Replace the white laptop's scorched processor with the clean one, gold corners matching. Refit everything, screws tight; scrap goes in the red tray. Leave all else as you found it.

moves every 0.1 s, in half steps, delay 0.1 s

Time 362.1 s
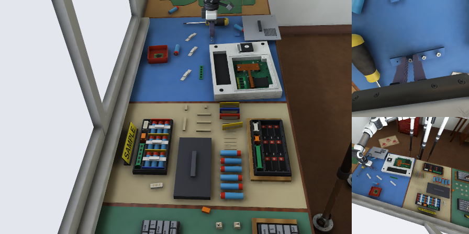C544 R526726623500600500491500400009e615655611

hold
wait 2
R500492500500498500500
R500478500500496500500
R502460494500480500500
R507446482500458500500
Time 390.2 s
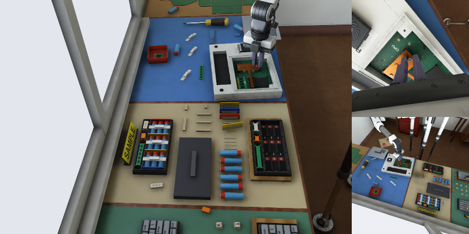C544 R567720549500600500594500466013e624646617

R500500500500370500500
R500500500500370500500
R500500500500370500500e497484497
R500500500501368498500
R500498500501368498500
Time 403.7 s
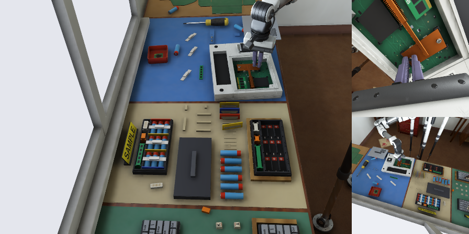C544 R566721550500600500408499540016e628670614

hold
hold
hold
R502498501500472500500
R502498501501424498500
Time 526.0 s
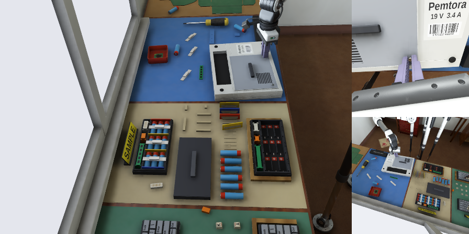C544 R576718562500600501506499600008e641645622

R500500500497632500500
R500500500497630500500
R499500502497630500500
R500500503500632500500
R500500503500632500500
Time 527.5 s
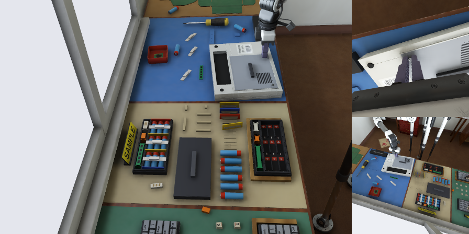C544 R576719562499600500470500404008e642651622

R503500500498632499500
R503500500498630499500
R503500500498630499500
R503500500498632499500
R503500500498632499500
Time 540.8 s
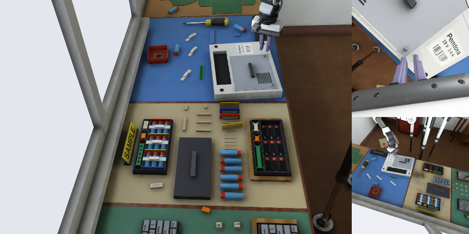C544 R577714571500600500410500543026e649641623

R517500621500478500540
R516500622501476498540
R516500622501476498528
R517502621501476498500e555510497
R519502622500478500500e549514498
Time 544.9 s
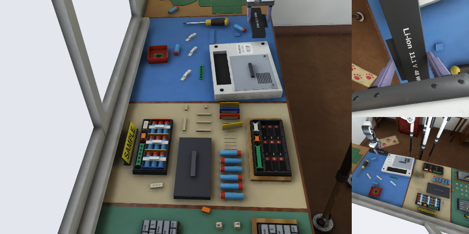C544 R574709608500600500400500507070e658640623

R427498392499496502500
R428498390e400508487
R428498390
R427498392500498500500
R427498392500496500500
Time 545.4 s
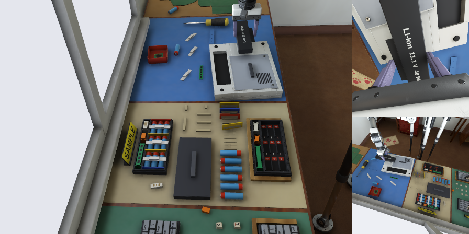C544 R555709581500600500400500505070e632640619

R429500393
R430500394499496502500
R432502399
R444512415
R460522439500498500500
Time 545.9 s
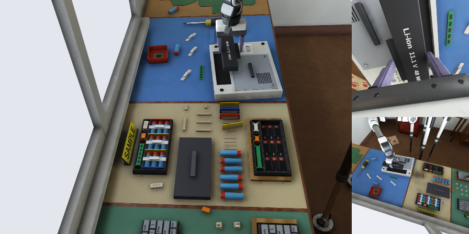C544 R538709555500600500400500502070e608641607

R479526469
R494520489
hold
R502500501
hold
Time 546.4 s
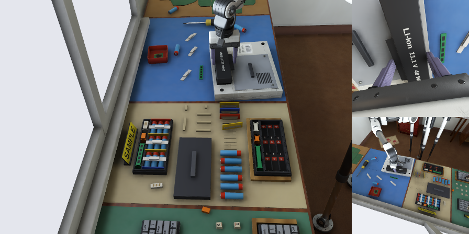C544 R534714550500600500400500501070e604644604

hold
R502498501497500495500
R503496503492502491500
R502500501494502492500
R502504501
R499504502
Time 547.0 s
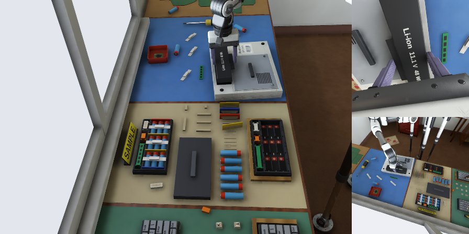C544 R534714550505600496400505502070e603645604

R498502506
R498506506499500504500
R499510504499500507500
R500514503499500507500
R500514503499500507500
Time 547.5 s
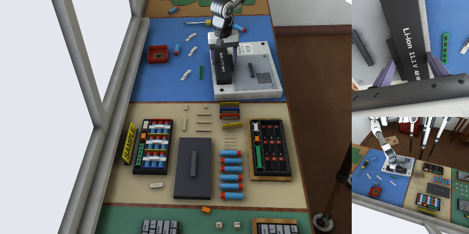C544 R534716550503600497400503501070e604646605

R500518503503500505500
R500522503507500504500
hold
R500522503
hold
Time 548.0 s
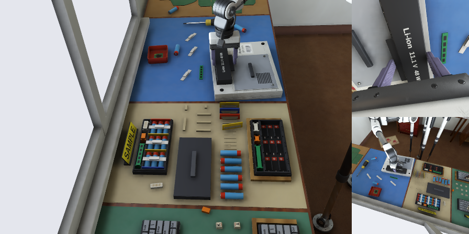C544 R534716550501600499400501501070e604645605

hold
R499516502
R499512502
R499506502
R499500502
R499496502
R502490501
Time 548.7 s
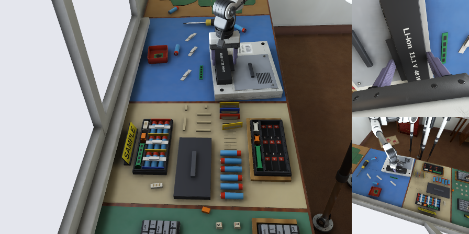C544 R534716550500600499400500501070e604645605

R502488501
R500490500
hold
hold
hold
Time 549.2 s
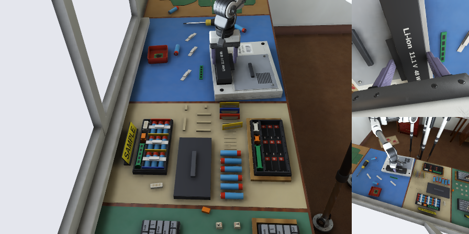C544 R534714550500600500400500501070e604644605

R501496498497502495500
R503496497492502491500
R501500498492502491500
R500506500
R499504502
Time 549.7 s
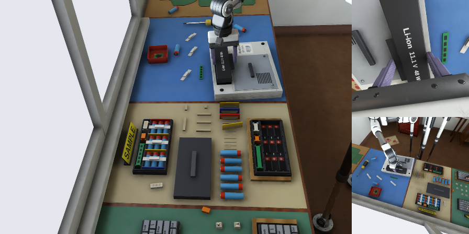C544 R534715550505600496400505503070e603645604

R496502505502500501500
R498504506502500504500e505510504
R499510504502500507500e509512508
R502512504501500508500e512510510
R500512503499500507500e512506510
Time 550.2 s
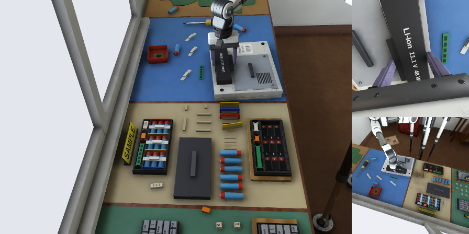C544 R534716550502600497400502502070e604646605

R500516503503502505500e505504504
R500522503506502502500e497502497
hold
R500522503
hold
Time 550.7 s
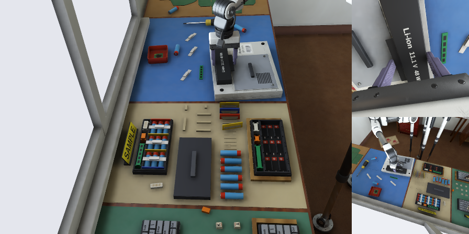C544 R534716550501600499400501502070e604646605

hold
R500516503
R502512501
R502506501
R502500501
R500496503
R500490503
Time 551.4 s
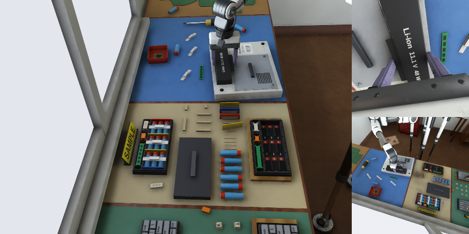C544 R534716550500600499400500502070e604646605

R499488502
hold
hold
R500496500
hold
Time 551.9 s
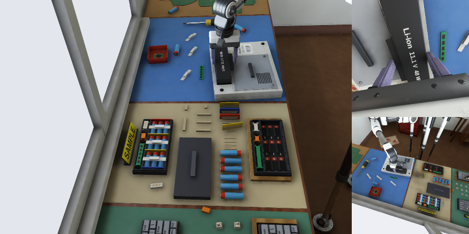C544 R534715550500600500400500503070e604645605

hold
hold
R503498500497498495500
R504500498492498491500
R504502498494500492500
R501506498
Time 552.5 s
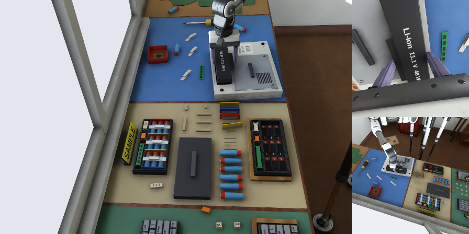C544 R534714550504600497400504502070e604646605

R499504502
R496504505
R498508506499500504500
R499512504499500507500
R500512506501500508500
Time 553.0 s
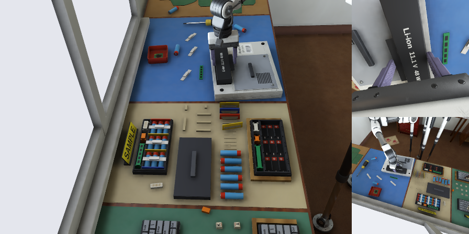C544 R534716550504600497400504502070e604646605

R499514504499502507500
R500518503503502505500
R500522503507502504500
R500524503
hold
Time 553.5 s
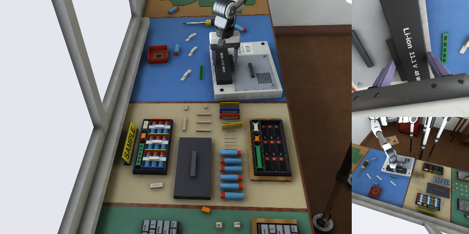C544 R534716550500600498400500502070e604646605

hold
R500518503
R500512503
R500504503
R500498503
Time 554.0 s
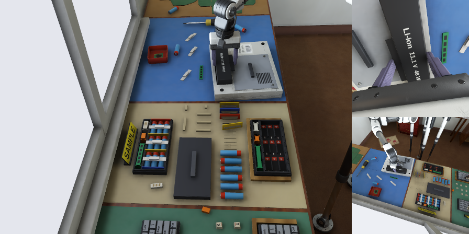C544 R534716550500600499400500502070e604645605

R497494500502500501500
R494490500
hold
R498494499
hold
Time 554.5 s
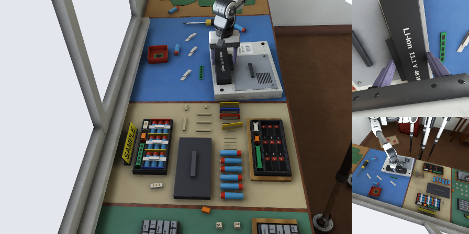C544 R534715550500600500400500502070e604645605

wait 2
R500494500497498495500
R501494498494498489500
R501498498
R501504498
R499504502
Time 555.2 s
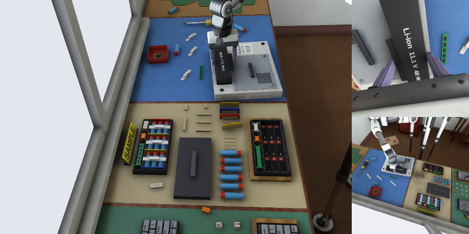C544 R534715550505600497400505501070e603646604

R496502505
R496504505500500503500
R500508503499500507500
R500510503499500507500
R502510501500500506500
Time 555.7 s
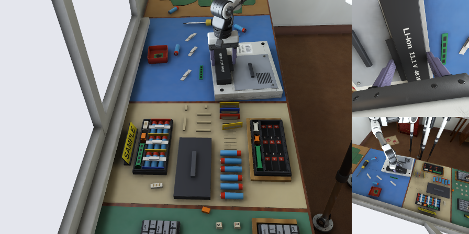C544 R533717550502600496400502501070e604647605

R500510500505500504500
R500508500507500504500
R500504500
R500500500503500500500
R500500500
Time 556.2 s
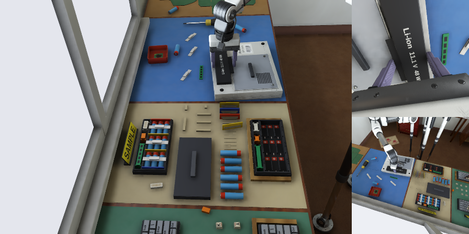C544 R534718550499600500400499501070e604646605

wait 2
R500506500
R500510500
R500514500
R500518500
R500520500
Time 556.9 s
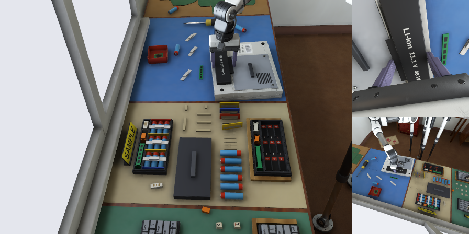C544 R533719550500600499400500501070e603647604

hold
hold
R500524500
R500528500
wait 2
R500534500
R500540500
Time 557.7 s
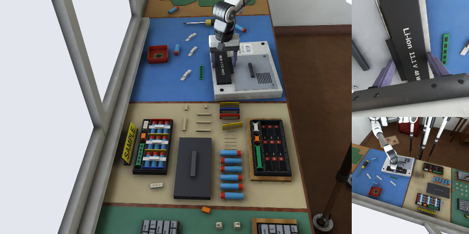C544 R533719550500600500400500501070e603647604

hold
hold
R500532500
R500524500
R500514500
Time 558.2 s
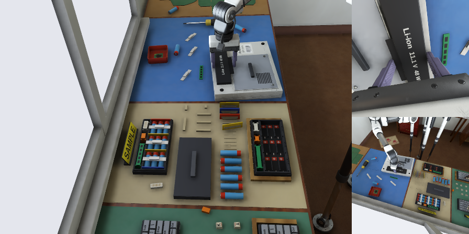C544 R534719550500600500400500501070e603647604

R500506500
R500498500
R500490500
hold
R500494500
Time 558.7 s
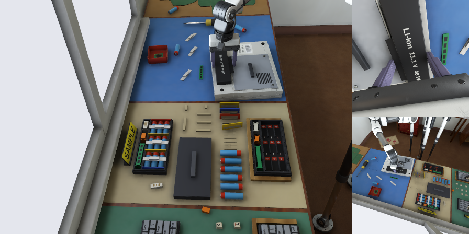C544 R534718550500600500400500501070e603646604

hold
hold
R500492500
R500486500
R500482500
R500482500
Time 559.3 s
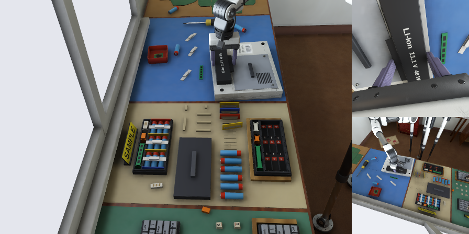C544 R534716550500600500400500501070e604645604

R500488500
hold
hold
R501496498497500495500
R501494498494500489500
R501498498492500491500
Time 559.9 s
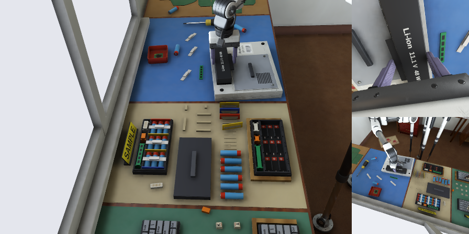C544 R534714550502600499400502501070e603645604

R500502500
R499504502500500500500
R496502505
R496504505500500503500
R500508503499500507500
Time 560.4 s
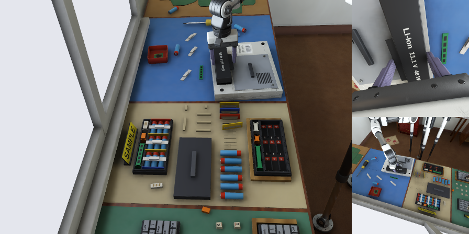C544 R533715550505600497400505501070e603646604

R500512503501500508500
R500512503502500507500
R500510500505500504500
R500508500506500502500
R500506500
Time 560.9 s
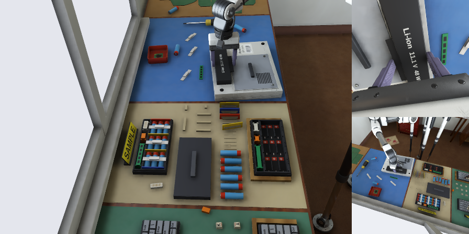C544 R533718550500600498400500501070e604646605

R500502500503500500500
R500498500502500501500
hold
hold
R500504500
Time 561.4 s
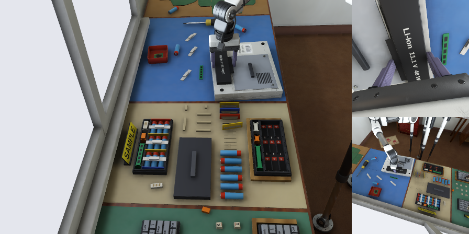C544 R534718550500600500400500501070e603646604

R500510500
R500514500
R500518500
R500524500
R500530500
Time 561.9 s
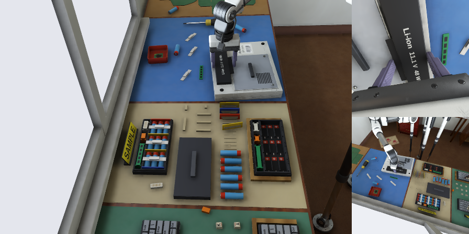C544 R534719550500600500400500501070e603646604

R502534501
R502540501
hold
hold
R500532500
R500524500
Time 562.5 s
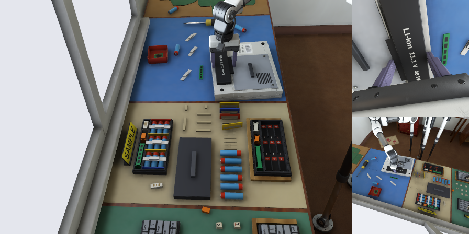C544 R534719550500600500400500501070e603646604

R500516500
R500508500
R499500502
R500494500
R500492500
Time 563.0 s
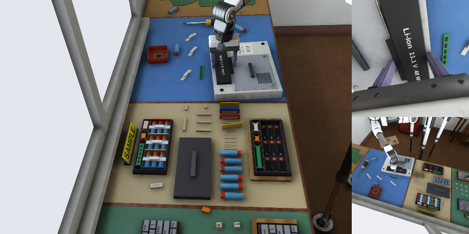C544 R534718550500600500400500501070e603646604

hold
hold
hold
R500490500
R500482500
R500476500
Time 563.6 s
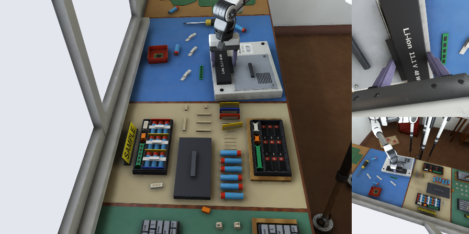C544 R534717550500600500400500501070e604645604

R500478500
hold
hold
R500498500
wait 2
R500496500497500495500
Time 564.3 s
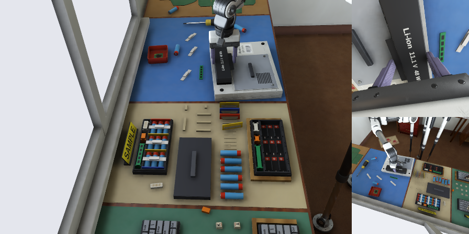C544 R534714550500600500400500501070e604643604

R501496498494500489500
R501500498492500491500
R500506500
R499506504500500500500
R498502506
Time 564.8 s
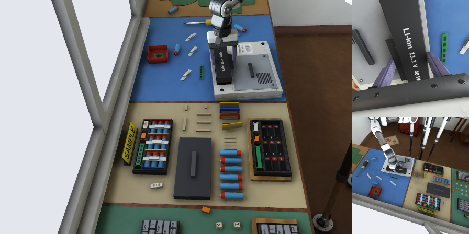C544 R534715550505600496400505501070e603645604

R497504503500500503500
R499508504500500506500
R500512503501500508500
R500512503502500507500
R500512503505500504500
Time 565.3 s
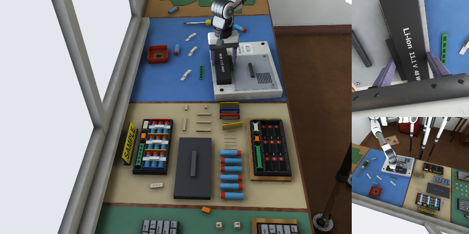C544 R533717550501600497400501501070e604646605

R499510502506500502500
R499506502506500502500
hold
hold
R499504502501500498500
R500510503
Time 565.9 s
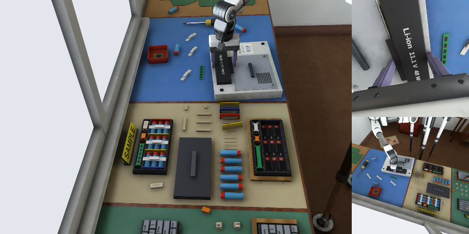C544 R534719550500600500400500501070e603646604

R502516501
R502520501501500496500
R502526501
R502532501
R502536501500500494500
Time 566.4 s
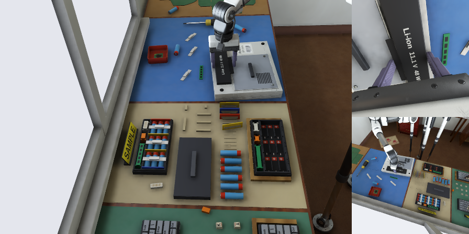C544 R534719550501600500400501501070e603646604

R502540501
R502542501
R502544501
hold
hold
R500534503
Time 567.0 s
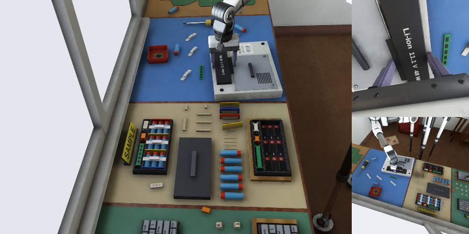C544 R534719550502600500400502501070e602646603

R500526503500502500500
R500516503500502503500
R500508503
R499502502
R499496502500500506500
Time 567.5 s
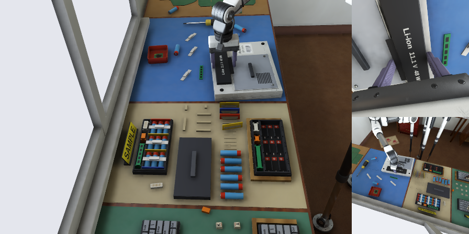C544 R534719550502600500400502501070e602646604

R499494502
R499496502
R499496502
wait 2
R499486502e502502501
R499476502e502498501
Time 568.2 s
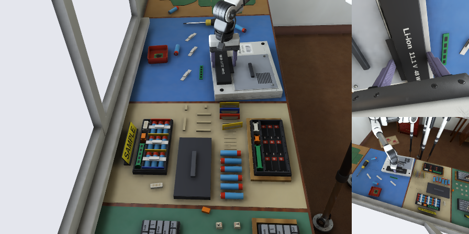C544 R534718550500600500400500501070e603645604

R499470502e502490501
R499472502e503484500
R500482500500500500500e503490500
Re500498500
R500494500
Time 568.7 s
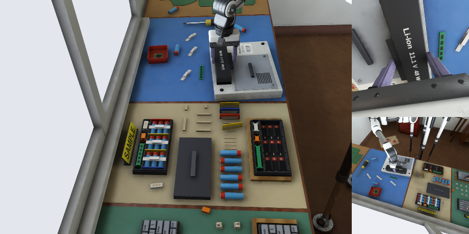C544 R533713550500600500400500501070e604644604

hold
hold
hold
R501502498497500495500
R501506498492500491500
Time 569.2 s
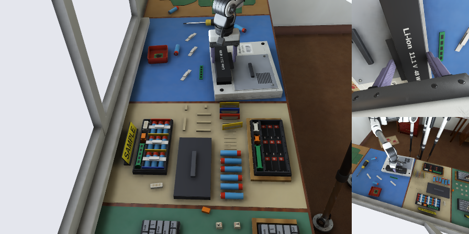C544 R533713550500600500400500501070e604644604

R501508498492500491500
R500508500
R499504502
R498502506
R498504506502500504500
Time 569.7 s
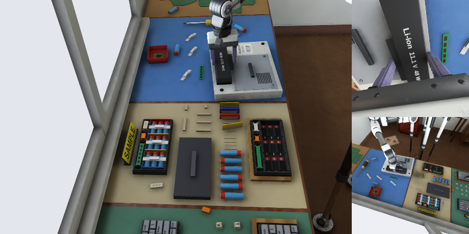C544 R534715550505600496400505501070e603646604

R499508504502502507500
R499512504501502508500
R499512504499500507500
R500512503505502504500
R500510503509502502500
